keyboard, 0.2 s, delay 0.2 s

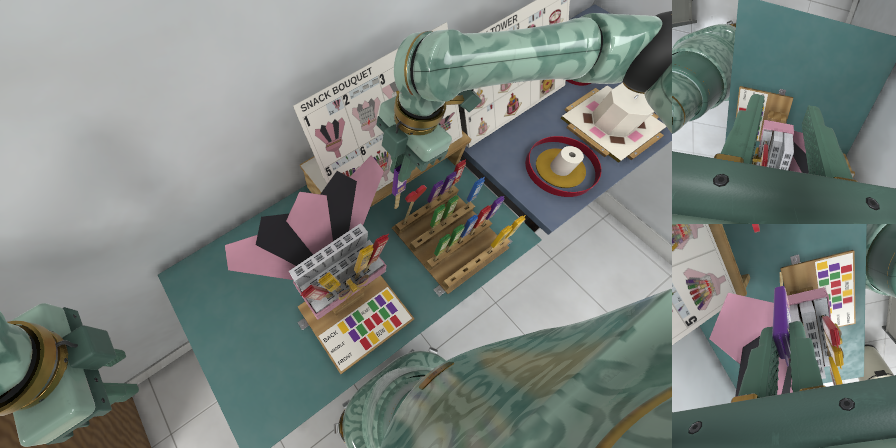R 85 522 350, -7 100 -5, 56 0 -83, 11. L -276 432 19, 0 100 0, -56 0 83, 34. Base. Camera 905, -5 90 43, 100 5 0

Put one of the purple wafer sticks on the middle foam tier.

R> a35 f2 s30 i2 l2 x2
